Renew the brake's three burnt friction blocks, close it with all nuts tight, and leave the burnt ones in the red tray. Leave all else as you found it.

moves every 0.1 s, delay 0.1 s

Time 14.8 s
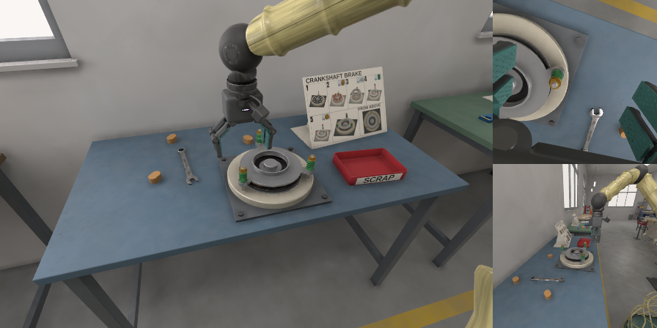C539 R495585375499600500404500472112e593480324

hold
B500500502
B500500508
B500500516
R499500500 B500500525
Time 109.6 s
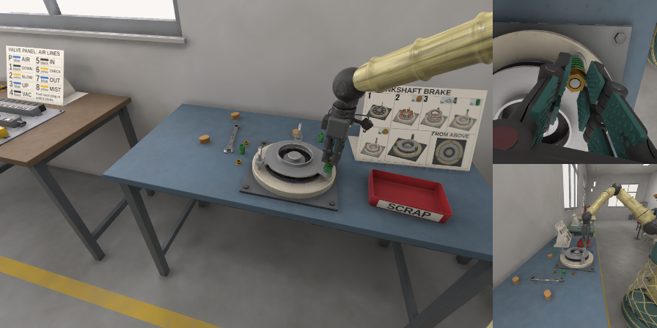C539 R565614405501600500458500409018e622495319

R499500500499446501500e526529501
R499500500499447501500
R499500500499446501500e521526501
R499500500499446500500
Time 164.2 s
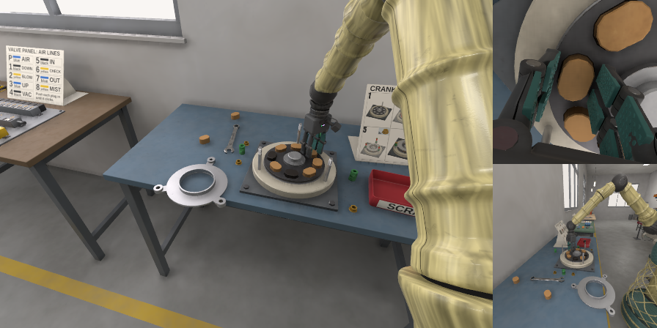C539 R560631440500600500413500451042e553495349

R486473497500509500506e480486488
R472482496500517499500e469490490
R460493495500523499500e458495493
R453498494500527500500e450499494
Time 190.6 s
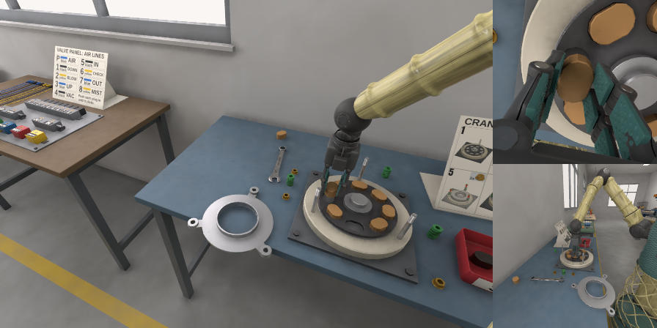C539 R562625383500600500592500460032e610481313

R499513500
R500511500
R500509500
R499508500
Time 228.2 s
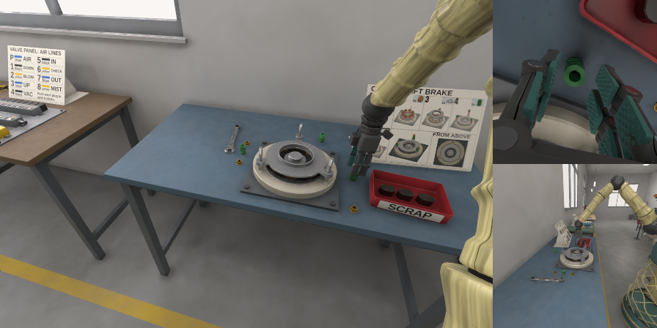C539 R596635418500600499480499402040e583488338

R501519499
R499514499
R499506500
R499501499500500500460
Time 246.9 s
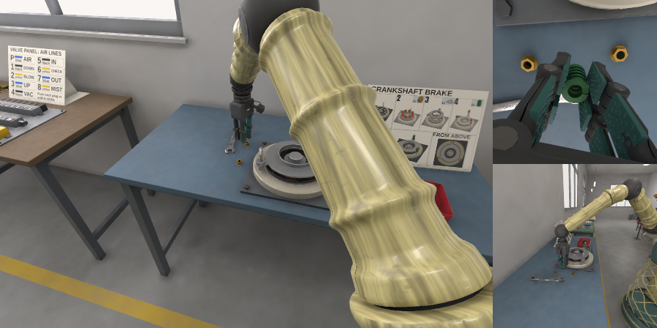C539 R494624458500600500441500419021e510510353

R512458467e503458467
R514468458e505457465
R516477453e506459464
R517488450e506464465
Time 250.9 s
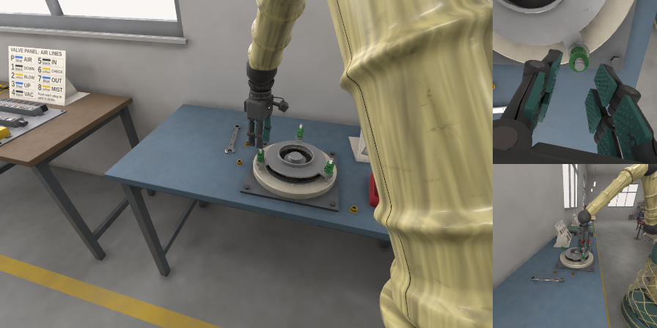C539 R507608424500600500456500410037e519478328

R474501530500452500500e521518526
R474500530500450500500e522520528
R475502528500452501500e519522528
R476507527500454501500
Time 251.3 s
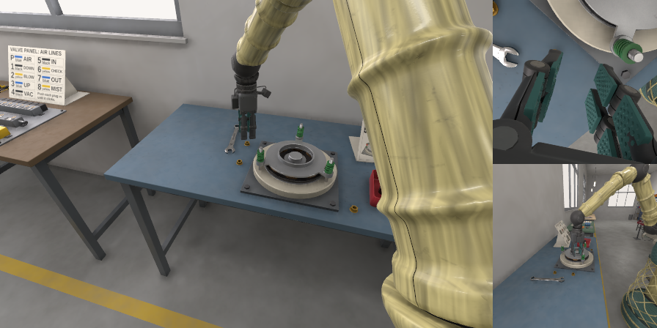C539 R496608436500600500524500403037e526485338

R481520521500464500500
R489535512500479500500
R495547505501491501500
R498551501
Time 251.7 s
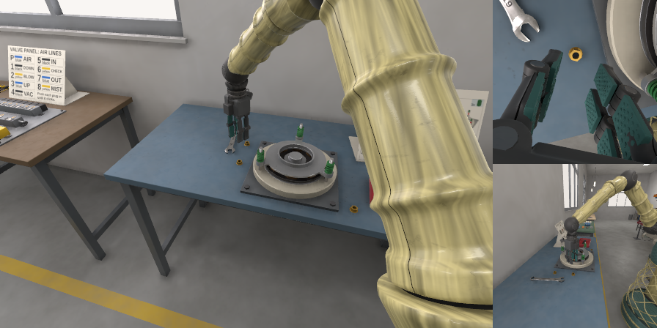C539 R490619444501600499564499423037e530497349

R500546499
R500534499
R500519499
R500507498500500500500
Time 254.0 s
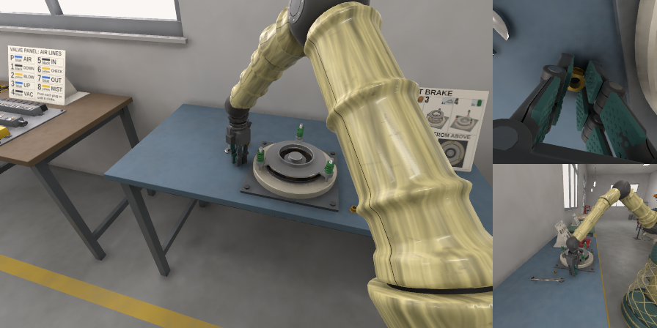C539 R490645442500600500566500425015e529510359

R499482499500493500500
R500467500500482500500
R501456500500471500500
R503449498500463500500
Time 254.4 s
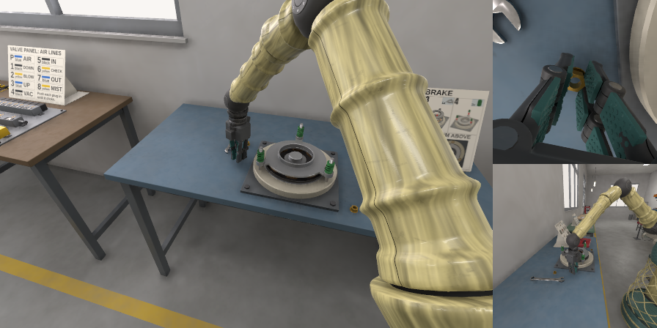C539 R490635442500600500579500439015e534504355

R505448494499458500500
R511451488499455500500
R518457482499452500500
R526466474499451500500
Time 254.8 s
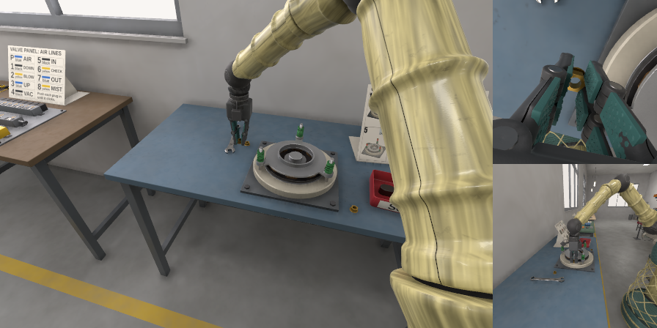C539 R493616439500600501599500489015e547497351

R530476469499454500500e555485483
R526487473499466500500e545491486
R519496480499477500500e544505496
R514501484498483500500e554523505
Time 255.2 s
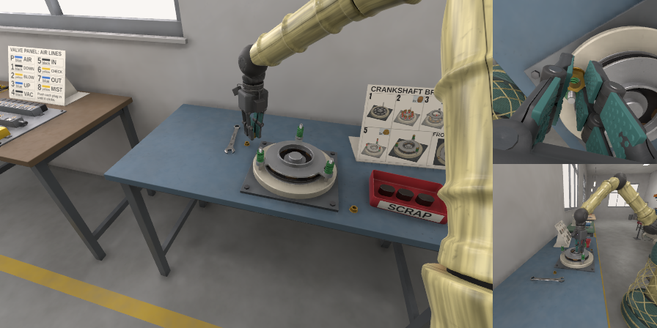C539 R504605428500600501586500551015e568490344

R514501485498485500500e564537510
R515501485499486500500e566548512
R513500487500487500500e562555512
R510500490500490500500e547550510
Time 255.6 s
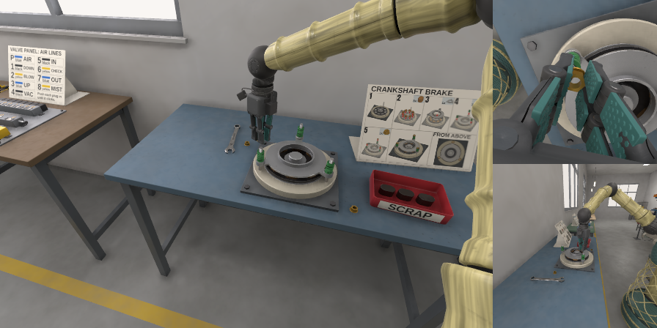C539 R510605421500600500571500570015e594504347

Re523527505
hold
hold
hold
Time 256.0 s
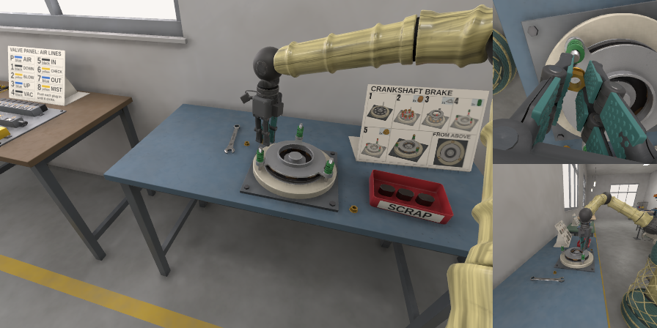C539 R513604419500600500565500576015e606517350

hold
R497505502
R493509503
R492512503
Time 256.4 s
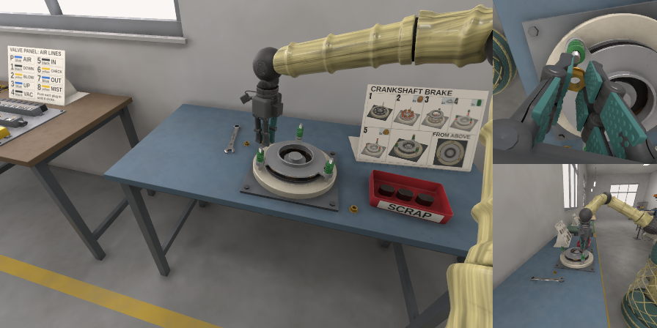C539 R512605419500600500565500576015e605517350

R493512503
R496511501
R499510500
R500508499
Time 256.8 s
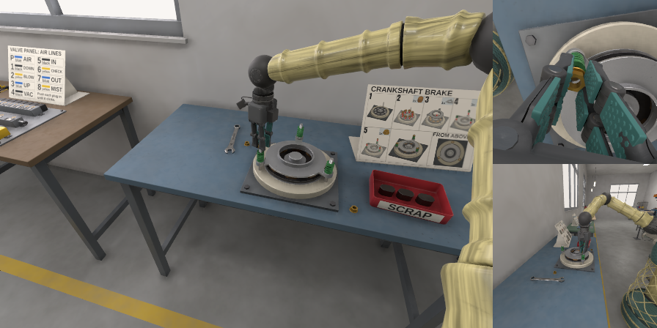C539 R510611421500600500565500576015e603519352

R500507499
R500504499500499500500
R500503499
hold
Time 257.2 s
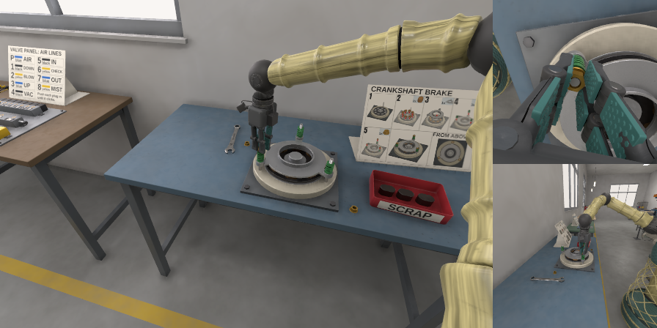C539 R510613421500600500564500576015e603520353

hold
R500503499500514500500e499500500
R500503499500529500500
R500503499500542500500
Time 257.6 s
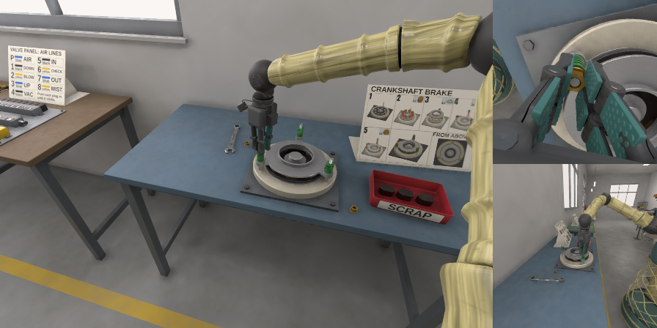C539 R510613421500600500574500567015e602519353

R500503499500551500500e489485497
R500503499500555499500
R500503499500555499500
R500503499500556499500e484482495
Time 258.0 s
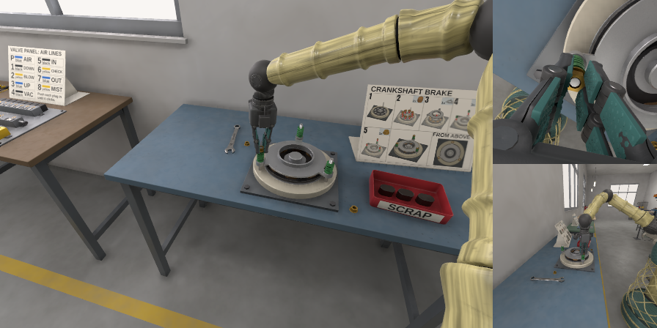C539 R510613421499600500600501500015e598513351

R500503499500556500500
R501503499500556500500
R501503499500556499500
R500503499500555499500e475479494
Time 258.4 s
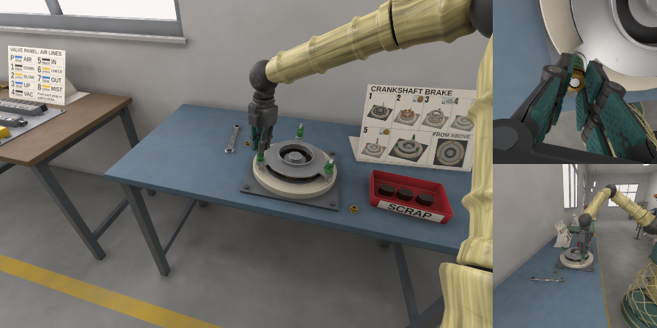C539 R510613421499600501567501426015e591504348

R500502499500556499500
R501502499499556499500
R501502499499556499500
R501502499500556499500e467480491
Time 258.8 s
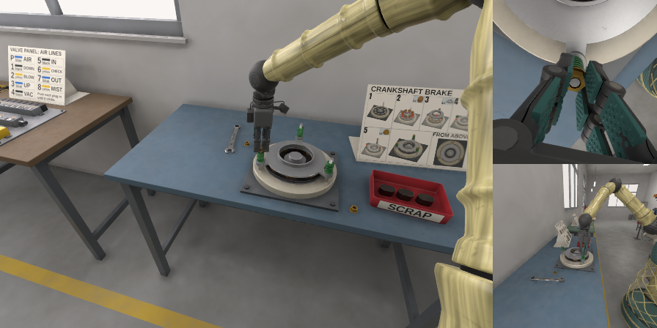C539 R510613421499600500481500402015e577492344

R501502499500555499500
R501502499500555499500
R501502499500556499500
R501502499500557499500e458485490
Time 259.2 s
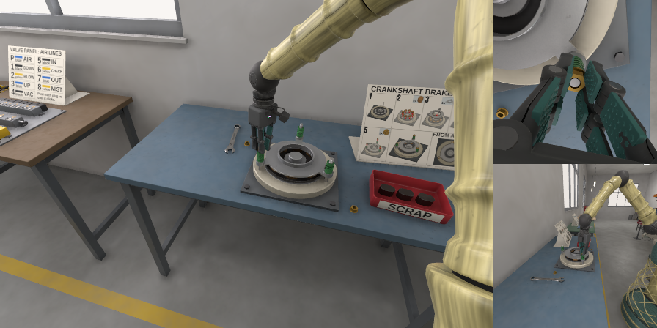C539 R510613421499600500422499438015e567486341

R501502499500556499500
R501502499499555499500
R501502499499556499500
R501501499500556499500
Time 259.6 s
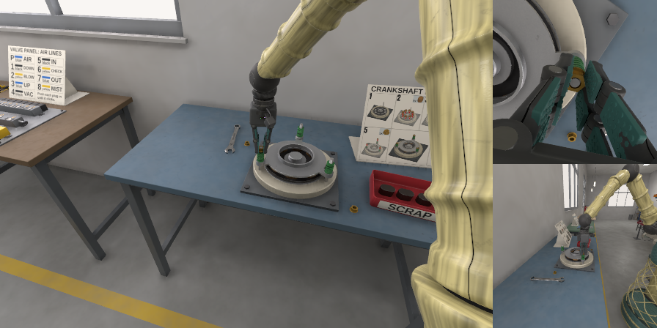C539 R510614421499600500401499516015e550480336

R501501499500556498500e454496490
R501501499500556498500
R501501499500556499500
R501501499500556499500
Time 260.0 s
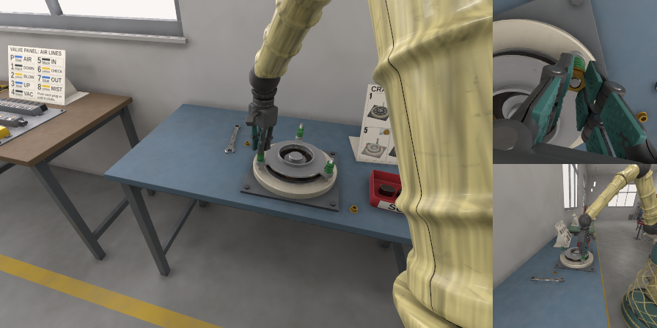C539 R510614421499600500445499583015e531478332

R501501499500556499500
R501501499500556499500
R501501499500556499500
R501501499499556499500
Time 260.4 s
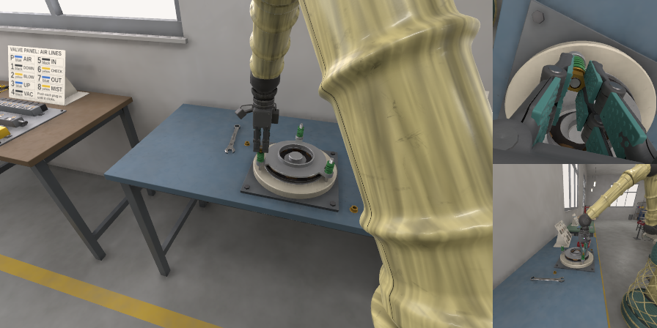C539 R510614421499600501523500597015e512480328

R501501499499555499500e461514494
R501501499500552499500e477509496
R501501499500549499500e491504498
R501501499500544499500e493504499
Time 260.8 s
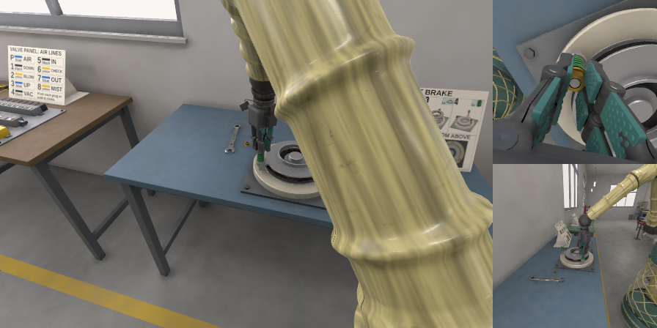C539 R510614421499600500585500552015e498485325

R501501499500538499516e495502499
R501501499500526499500
hold
R499499500500503500500
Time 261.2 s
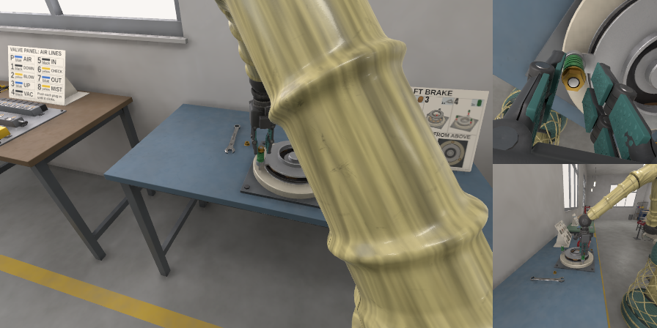C539 R510615420500600500600500508031e496486325

hold
hold
hold
R500500500500497500500
R500500499500486500500
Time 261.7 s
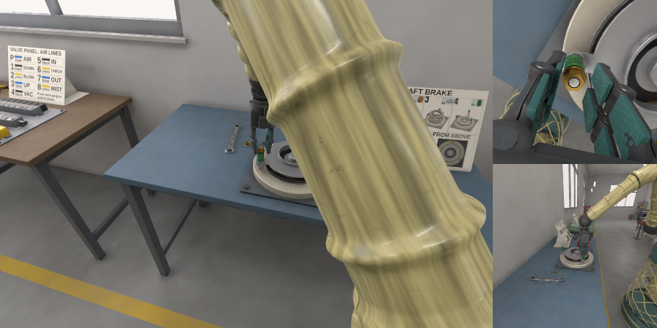C539 R510614421500600500600500507031e495486324

R500500499500473500500
R500500500499460500500e531489506
R500500500499452500500
R501500500500448500500
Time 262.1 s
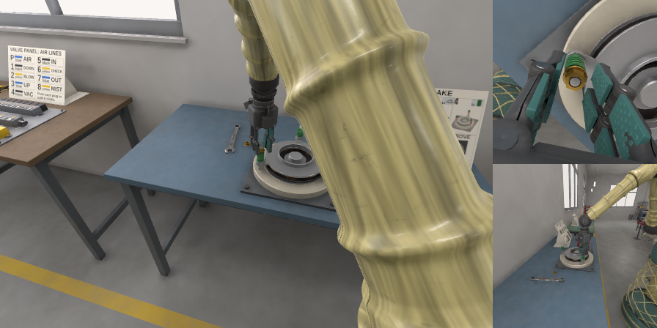C539 R510614420500600500591500542031e503483326

R500499500500447500500e542490508
R499499500500447500500
R500500500499448501500
R500500500499447501500
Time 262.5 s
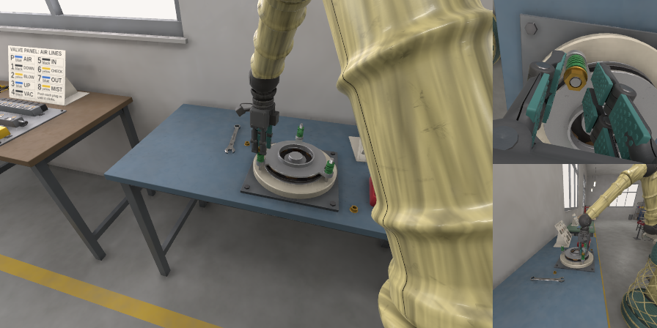C539 R510614421500600500533500594031e520479330

R500499500500447500500e544499510
R500499500500447500500
R500500500500447500500
R500501500500447501500
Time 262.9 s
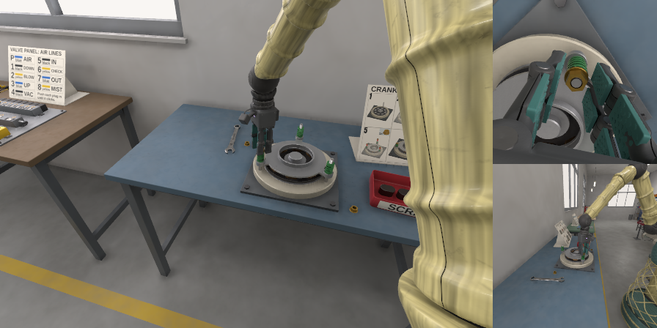C539 R510614421500600500456500590031e539479334

R499500499499448500500e543510511
R500499499499448500500
R500500500500447500500
R500501500500447500500
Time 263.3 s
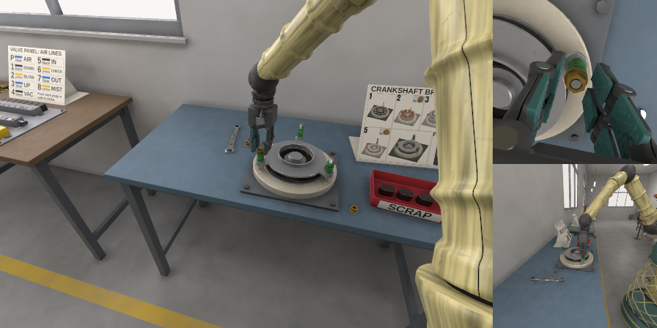C539 R510614420500600500405500532031e557483338

R499500500499447500500e538518512
R499500500499447500500
R500500500499448501500
R500501499499447501500e533521509
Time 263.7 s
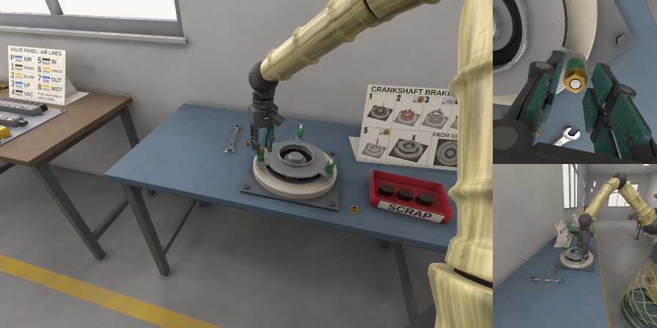C539 R510614421500600500411500454031e572490343

R499499500500447500500
R499500500500447500500e528522509
R499500500500447500500
R500501500500447500500
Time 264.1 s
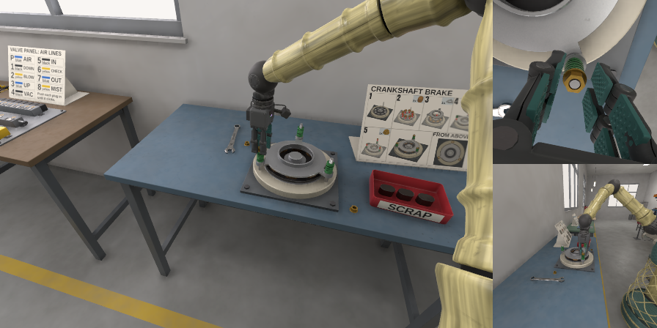C539 R510614421500600500471500404031e585499347

R499500499499447500500e522522507
R499500499499447500500
R500500500499447501500
R500500500499447501500e517520506
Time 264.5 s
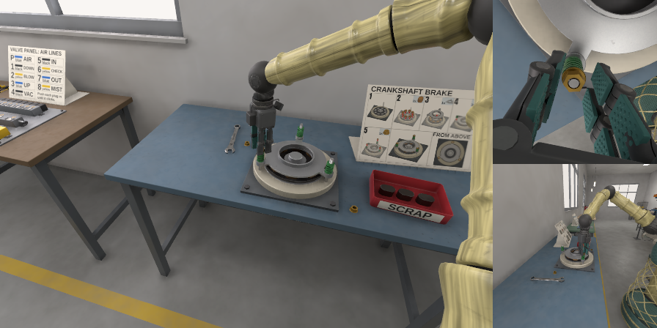C539 R510614421500600500548500412031e594508350

R499499499500447500500
R499500499500447500500e513519505
R499500500500448500500
R500501500500456500500
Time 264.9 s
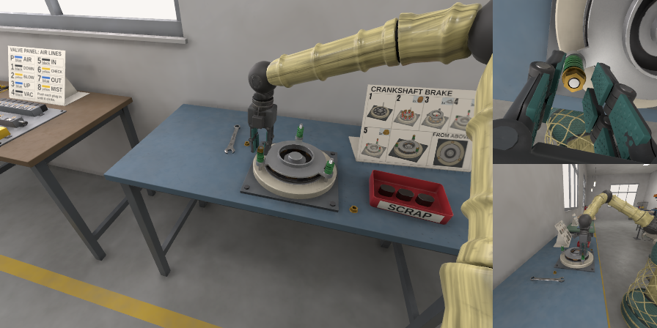C539 R510614421500600500596500472031e600516352

R500499500500466500500e507511503
R499499499499480500500
hold
hold
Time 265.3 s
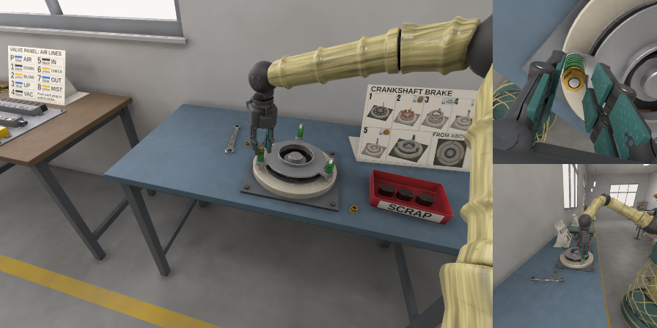C539 R510614421500600500597500523031e603521353

R500500499500500500469
hold
hold
hold
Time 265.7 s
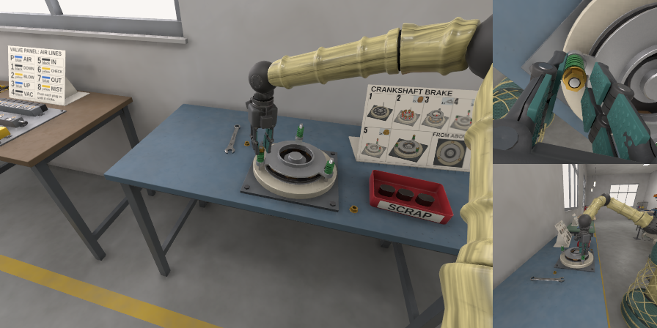C539 R510614421500600500597500524020e603521353

R500500499500503500500
R500500499500514500500
R500501499500527500500
R500501499500540500500e493489497
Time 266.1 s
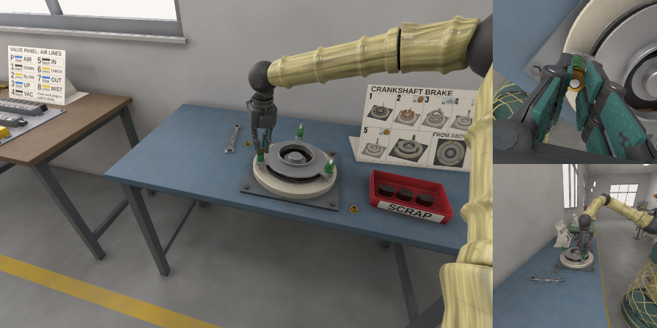C539 R510614421500600500599500516015e602520353

R500501499500549500500
R500501499500552499500e489484496
R500501499500554499500
R500501499500554499500
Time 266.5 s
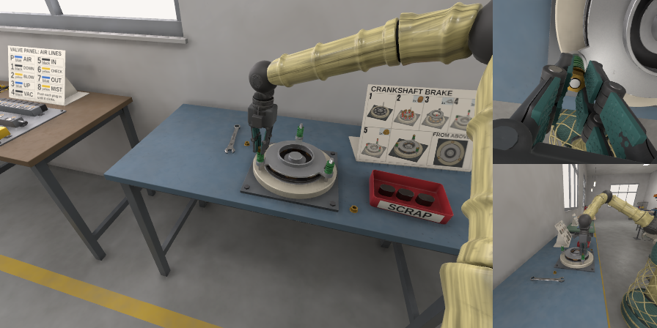C539 R510614421499600500587500451015e599514352

R500501499500553499500e483480494
R501501499500553499500
R501501499500554499500e481480493
R501501499500554499500
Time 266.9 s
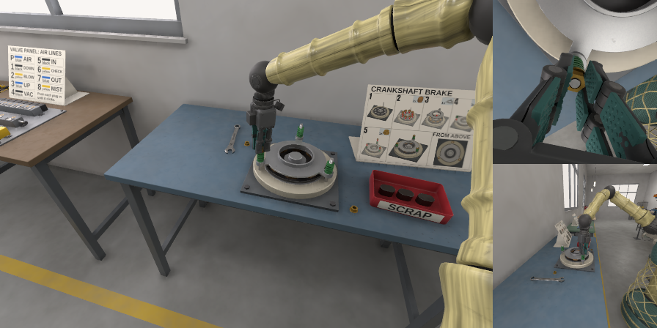C539 R510614421499600500526500403015e592506349

R500501499500554499500
R500501499500554499500e473478492
R500501499500553499500
R501501499500554499500
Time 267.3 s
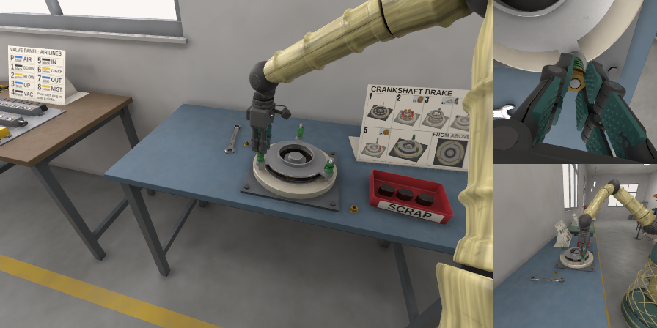C539 R510614421499600500449500414015e583496346

R501501499500554499500e466480491
R501501499500554498500
R501501499500554499500
R500501499500554499500e461484491
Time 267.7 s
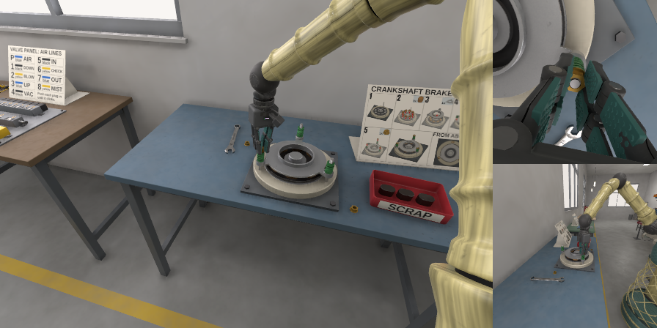C539 R510614421499600500403499476015e569488342

R500501499499553499500
R501501499499553499500
R501501499500554499500
R500500499500554498500e455492489
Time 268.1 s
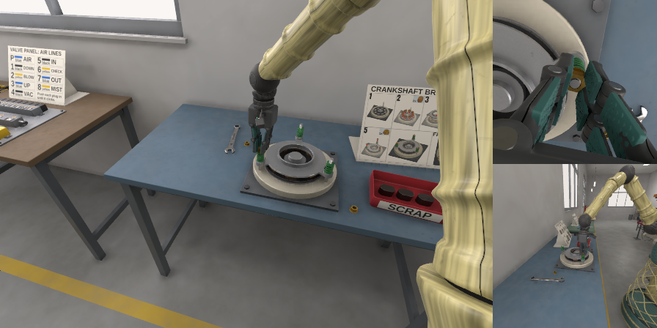C539 R510614421498600500415499553015e553482337

R500500499500554498500
R500500499500553499500
R500500499500553499500
R500500499500554499500e455501491
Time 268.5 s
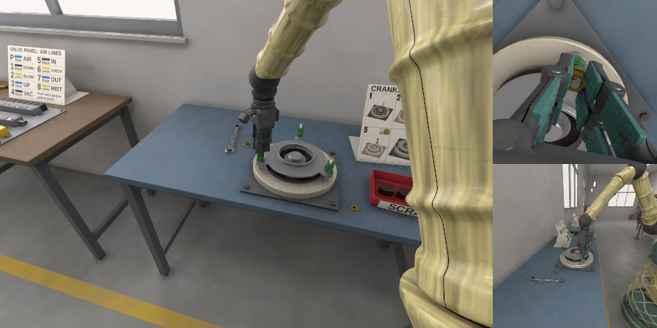C539 R510614421499600500478499598015e536479333

R500500499500553499500
R500500499500553499500
R500500499500554499500e454508491
R500500499499554499500
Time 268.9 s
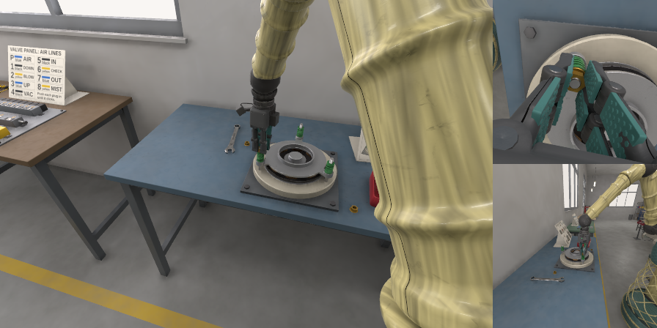C539 R510615421499600501563500578015e513480328

R500500499499552499500
R500500499500545498500
R500500499500534498516e472511495
R500500499500519499500
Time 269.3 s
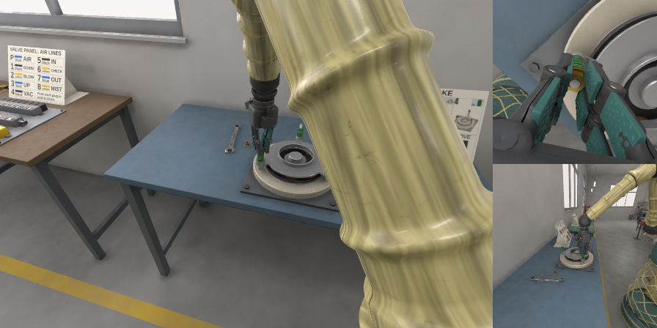C539 R510615421499600500597501524015e500484326

hold
R500500500
hold
hold
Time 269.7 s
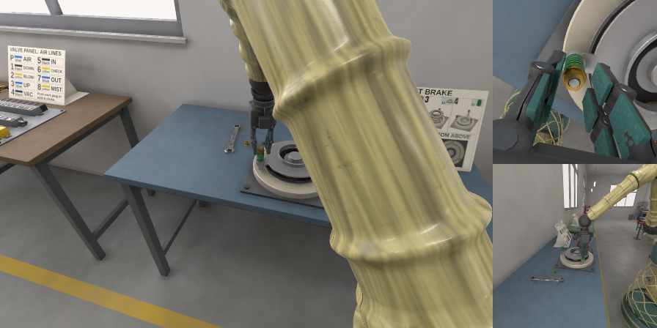C539 R510615421500600500600500507031e497485325

hold
R500500500500487500500
R500500500500473500500
R501499500500461500500
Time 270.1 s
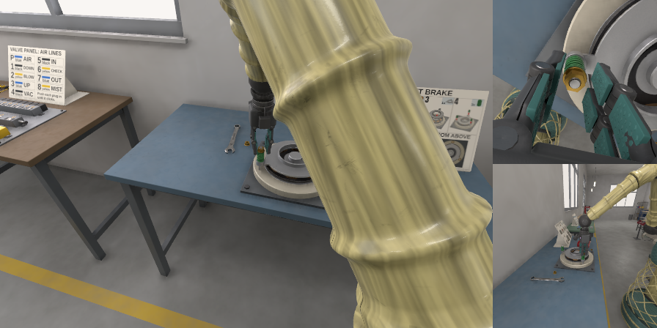C539 R510615421500600500599500515031e499485325

R500500499500452500500
R499500499500448500500e541489509
R500499500500448500500
R501499500499448500500
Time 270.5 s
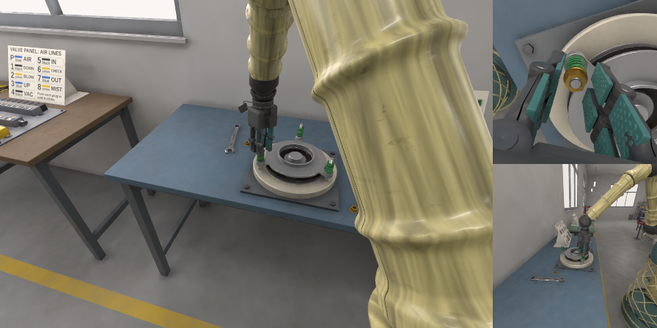C539 R510615420500600500569500573031e512481328

R500500500499448500500
R499500500499448500500e544498510
R500500500500448501500
R501500500500448501500
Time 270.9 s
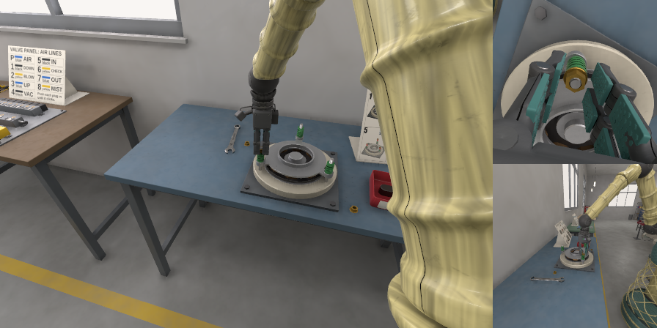C539 R510615420501600500497500600031e530479332

R500500500500448500500
R499499500499448500500e541507510
R499499500499448500500
R501500500499448500500
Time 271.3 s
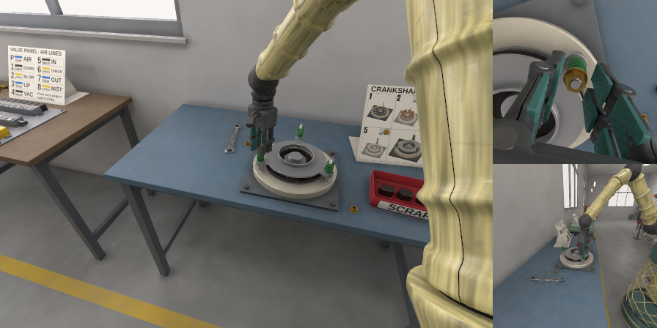C539 R510615421500600500427500569031e548480336

R500501499500448500500e541514511
R499500499500448501500
R500500500499449501500
R500500500499448500500
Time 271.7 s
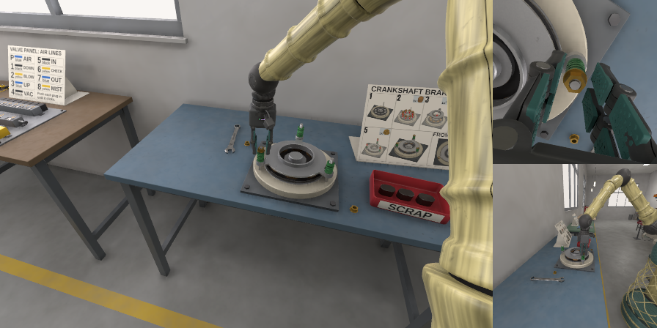C539 R510614420500600500400500497031e565486341

R499500500500448500500e533519510
R499500500500448500500
R500500499500448500500
R500501499499448500500e528522509
